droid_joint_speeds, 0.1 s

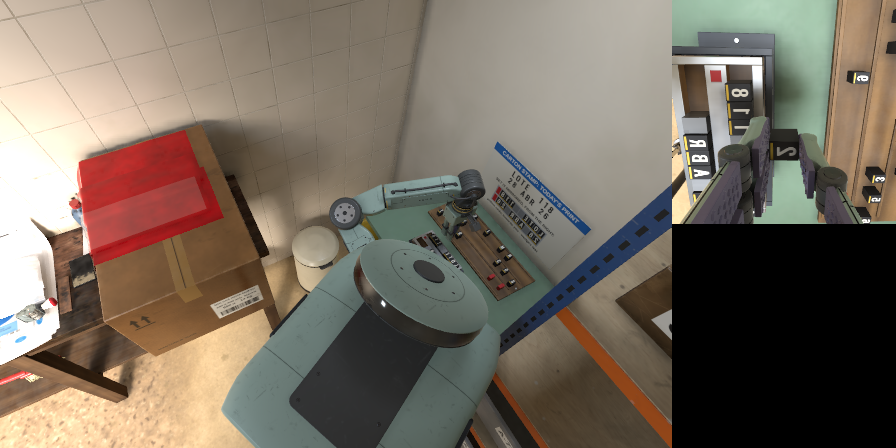R joints -74 109 65 118 -118 -99 -116, 601 60 161, 4 -2 -100, 91 -42 4, 21. Torso joints 598. Base. Camera -184 -56 1209, 45 35 -82, 62 -79 0

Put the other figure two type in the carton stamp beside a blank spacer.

[-0.64, -0.15, -0.23, 0.36, -0.11, -0.08, 0.24, 0.86, -0.006, 0.000, 0.000, 0.00]
